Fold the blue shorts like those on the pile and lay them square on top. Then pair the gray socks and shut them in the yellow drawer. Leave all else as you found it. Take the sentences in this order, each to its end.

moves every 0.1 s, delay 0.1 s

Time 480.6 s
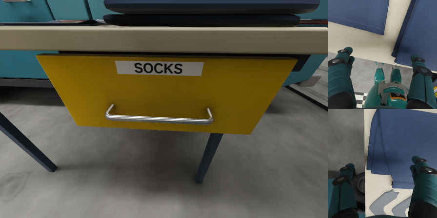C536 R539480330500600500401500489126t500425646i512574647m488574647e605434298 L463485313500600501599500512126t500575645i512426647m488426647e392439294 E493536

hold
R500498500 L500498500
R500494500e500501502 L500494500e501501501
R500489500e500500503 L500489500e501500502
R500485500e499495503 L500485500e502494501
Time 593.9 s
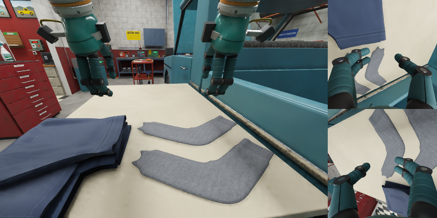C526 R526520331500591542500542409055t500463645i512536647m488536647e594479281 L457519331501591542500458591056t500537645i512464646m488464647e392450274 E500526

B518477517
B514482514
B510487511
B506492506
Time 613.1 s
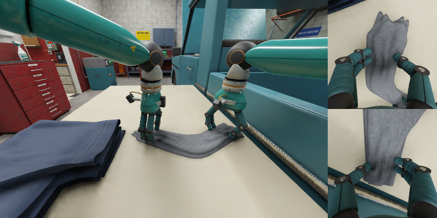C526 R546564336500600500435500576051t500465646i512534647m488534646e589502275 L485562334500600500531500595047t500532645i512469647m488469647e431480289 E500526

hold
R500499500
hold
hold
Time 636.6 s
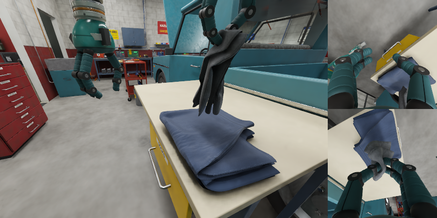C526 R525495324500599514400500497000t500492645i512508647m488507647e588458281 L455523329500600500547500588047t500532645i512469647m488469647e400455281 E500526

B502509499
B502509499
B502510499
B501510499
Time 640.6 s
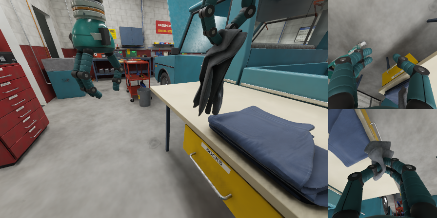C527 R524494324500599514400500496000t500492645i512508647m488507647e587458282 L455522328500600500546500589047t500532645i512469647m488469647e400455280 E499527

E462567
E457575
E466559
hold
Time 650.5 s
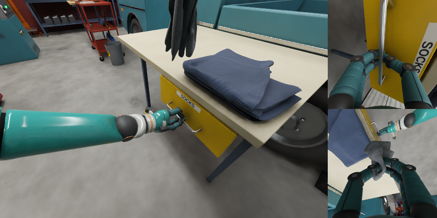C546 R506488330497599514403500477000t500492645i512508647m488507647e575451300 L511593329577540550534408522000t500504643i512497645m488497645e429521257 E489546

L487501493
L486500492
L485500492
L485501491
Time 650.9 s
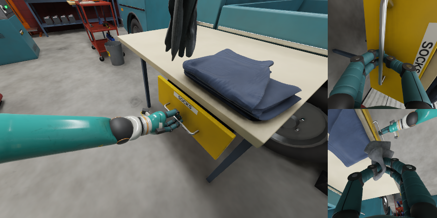C546 R506488330497599514403500477000t500492645i512508647m488507647e575451300 L508593327577540550534408522000t500504643i512497645m488497645e425521256 E489546

L483501490
L481501489
L479501487
L477501486
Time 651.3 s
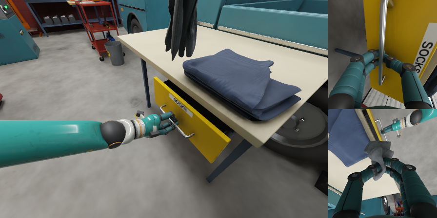C546 R506488330497599514403500477000t500492645i512508647m488507647e575451300 L502593323577540550534408522000t500504643i512497645m488497645e417522253 E489546

L475501484
L473501483
L472501483
L471501483
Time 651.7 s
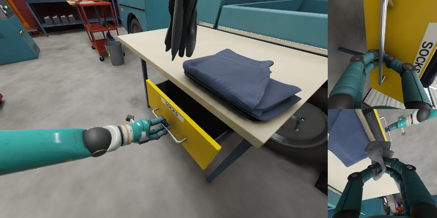C546 R506488330497599514403500477000t500492645i512508647m488507647e575451300 L494593317577540550534408522000t500504643i512497645m488497645e408521249 E489546

L471501482
L471501482
L471501483
L472501483
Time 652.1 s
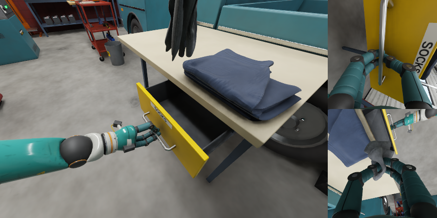C546 R506488330497599514403500477000t500492645i512508647m488507647e575451300 L486593312577540550534408522000t500504643i512497645m488497645e401520245 E489546

L473501483
L473501484
L475501485
L477501486t500479487i500520488
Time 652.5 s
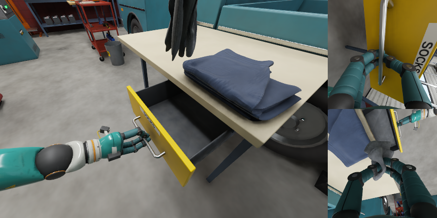C546 R506488330497599514403500477000t500492645i512508647m488507647e575451300 L476593305577540550534408522000t500504643i512497645m488497645e392518239 E489546

L480501488e486496488
L483501490
L486501492
L488501494
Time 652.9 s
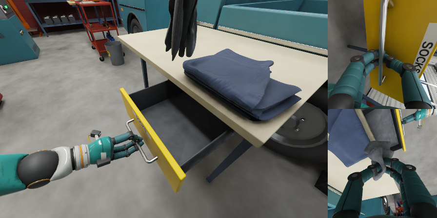C546 R506488330497599514403500477000t500492645i512508647m488507647e575451300 L471593302577540550534408522000t500504643i512497645m488497645e389517236 E489546

hold
hold
hold
L488501494
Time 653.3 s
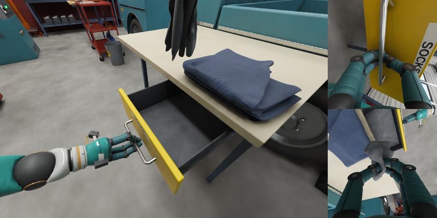C546 R506488330497599514403500477000t500492645i512508647m488507647e575451300 L471593302577540550534408522000t500504643i512497645m488497645e388517236 E489546

L484501491
L482501489
L483501490
L486501493
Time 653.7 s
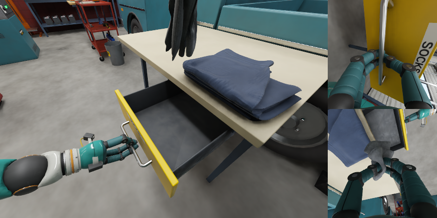C546 R506488330497599514403500477000t500492645i512508647m488507647e575451300 L467593300577540550534408522000t500504643i512497645m488497645e386516235 E489546

hold
L493500497
hold
L493501497
L489501495
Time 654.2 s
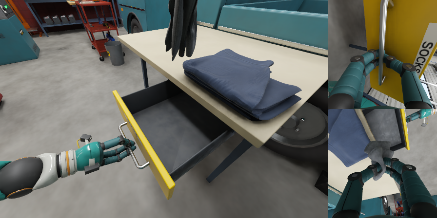C546 R506488330497599514403500477000t500492645i512508647m488507647e575451300 L466593299577540550534408522000t500504643i512497645m488497645e385515234 E489546

L486500492
L484500491
L485501492
L488501494
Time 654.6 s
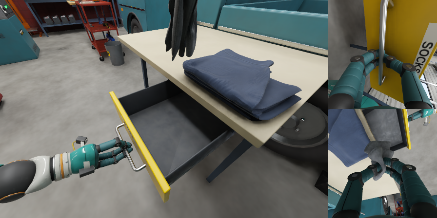C546 R506488330497599514403500477000t500492645i512508647m488507647e575451300 L463593297577540550534408522000t500504643i512497645m488497645e384514233 E489546

hold
hold
hold
L490500495
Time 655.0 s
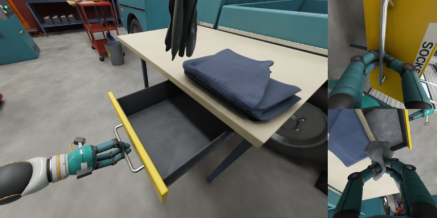C546 R506488330497599514403500477000t500492645i512508647m488507647e575451300 L462593296577540550534408522000t500504643i512497645m488497645e383514232 E489546

L487500493
L485500492
L486500492
L489501494
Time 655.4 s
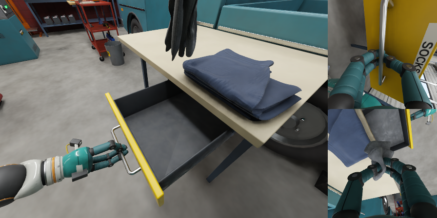C546 R506488330497599514403500477000t500492645i512508647m488507647e575451301 L460593295577540550534408522000t500504643i512497645m488497645e382513231 E489546

hold
hold
R492502498499505501500
R484504496498509501500
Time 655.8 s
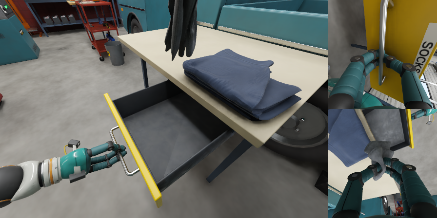C546 R505488329497599514402500480000t500492645i512508647m488507647e574451301 L459593294577540550534408522000t500504643i512497645m488497645e381513231 E489546

R481506496498511501500
R482507497498511502500
R483508497498511502500 L493500497
R484509498498511502500
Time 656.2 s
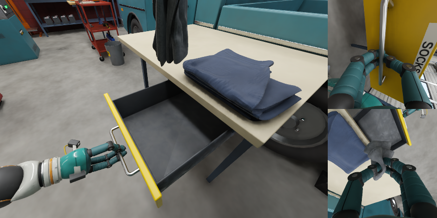C546 R498491328497599511400497495000t500492645i512508647m488507647e569452302 L459593294577540550534408522000t500504643i512497645m488497645e381513231 E489546

R485510500498511502500
R486511501498511502500
R488512502498511502500
R490513504498512501500 Lt500479488i500520488m500521488
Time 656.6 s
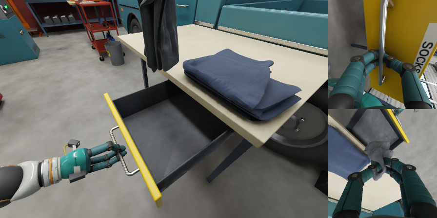C546 R491496329495600508401494514000t500492645i512508647m488507647e563455303 L459593294577540550534408522000t500504643i512497645m488497645e381513231 E489546

R491514505499513501500
R492516506500513502500
R492518507500513502500
R492520508499514501500
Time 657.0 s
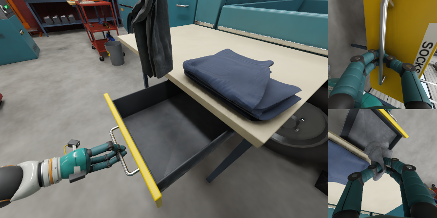C546 R488503332495600508406493533000t500492645i512508647m488507647e560459304 L459593294577540550534408522000t500504643i512497645m488497645e381513231 E489546

R492523508500514501500
R492525507500514502500
R492525507500514502500
R492526507500514501500e492511500
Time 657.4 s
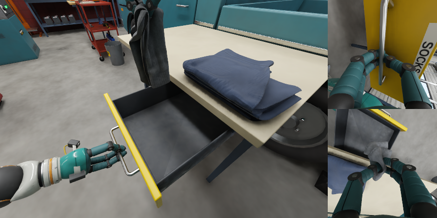C546 R484514335494600508416491553000t500492645i512508647m488507647e556465304 L459593294577540550534408522000t500504643i512497645m488497645e381513231 E489546

R493526506500514501500e493510499 Li500521488m500522487
R493525505500514502500
R495525505500514502500
R495525504499513501500
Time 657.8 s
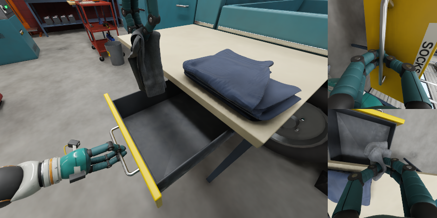C546 R482526338494599509429490570000t500492645i512508647m488507647e553471303 L459593294577540550534408522000t500504643i512498645m488498645e381513231 E489546

R496523504500510501500
R496523502501506501500
R497523502501505501500
R498522502501505502500
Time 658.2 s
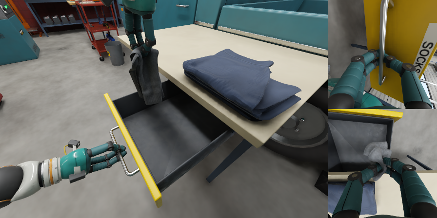C546 R480536339494599510438489578000t500492645i512508647m488507647e551477303 L459593294577540550534408522000t500504643i512498645m488498645e381513231 E489546

R498522502501504502500
R498522501501504501500
R498522501501504501500
R499520501501504501500 Lt500478487
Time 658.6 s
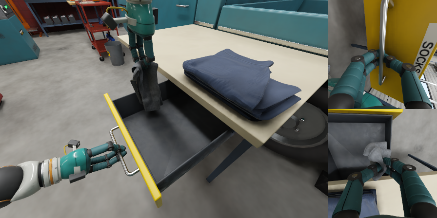C546 R480546340492599511443486581000t500492645i512508647m488507647e551483301 L459593294577540550534408522000t500504644i512498645m488498645e381513231 E489546

R500512501500503500500
R500504499500501500500
hold
hold
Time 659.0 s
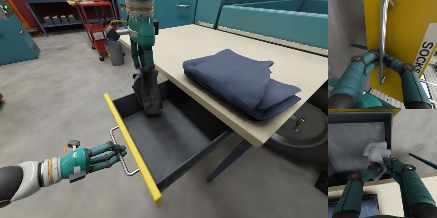C546 R480550340492599512445486583000t500492645i512508647m488507647e550484301 L459593294577540550534408522000t500504644i512498645m488498645e381513231 E489546

R499499500
hold
hold
hold
hold
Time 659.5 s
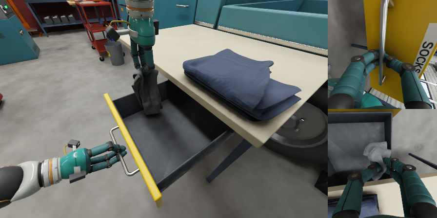C546 R480550341492599512445486583000t500492645i512508647m488507647e551484301 L459593294577540550534408522000t500504644i512498645m488498645e381513231 E489546

hold
hold
hold
hold
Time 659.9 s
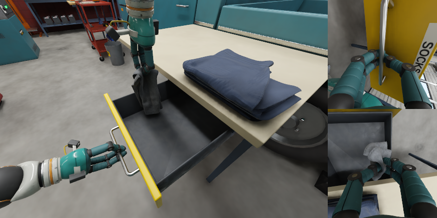C546 R480549341492599512445486583000t500492645i512508647m488507647e550484301 L459593294577540550534408522000t500504644i512498645m488498645e381513231 E489546

hold
hold
hold
hold
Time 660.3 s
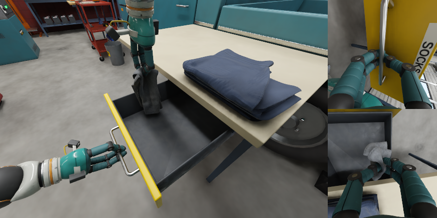C546 R480549341492599512445486583000t500492645i512508647m488507647e550484301 L459593294577540550534408522000t500504644i512498645m488498645e381513231 E489546

hold
hold
hold
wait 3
R500503499
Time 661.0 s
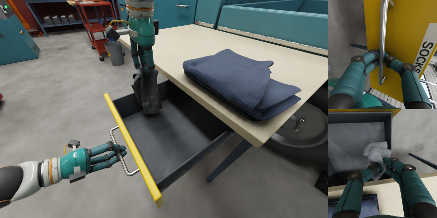C546 R480549341492599512445486583000t500492645i512508647m488507647e550484301 L459593294577540550534408522000t500504644i512498645m488498645e381513231 E489546

R501507498501501501500
R502509496
R503510494501500501500e508503500
R504511493502500501500
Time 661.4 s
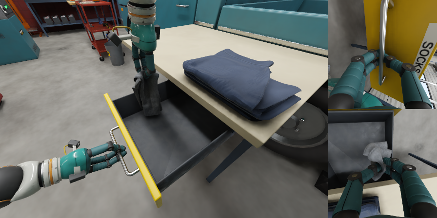C546 R481553339491599513446484583000t500492645i512508647m488507647e553486301 L459593294577540550534408522000t500504644i512498645m488498645e381513231 E489546

R505512493
R506513492502500501500
R506515489502500502500
R508516486502500502500
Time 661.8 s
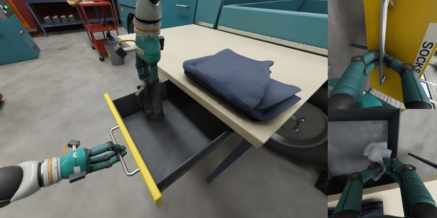C546 R483559335489598516446481582000t500492645i512508647m488507647e558489300 L459593294577540550534408522000t500504644i512498645m488498645e381513231 E489546

R510517484503500502500
R511518482503500501500
R511519482502500501500
R511519483502500502500
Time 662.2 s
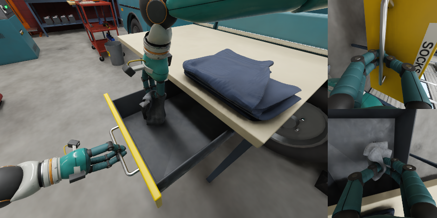C546 R487566329487597520447477581000t500492645i512508647m488507647e564493298 L459593294577540550534408522000t500504644i512498645m488498645e381513231 E489546

R511520483503500502500
R511520482503500502500
R511520482503500502500
R511521482503500502500e514511492
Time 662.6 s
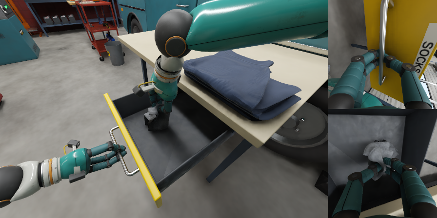C546 R493576321484596524448471580000t500492644i512508647m488507647e573501294 L459593294577540550534408522000t500504644i512498645m488498645e381513231 E489546

R511521483503500502500
R509519485503500502500
R509518485502500502500
R509516487502500501500
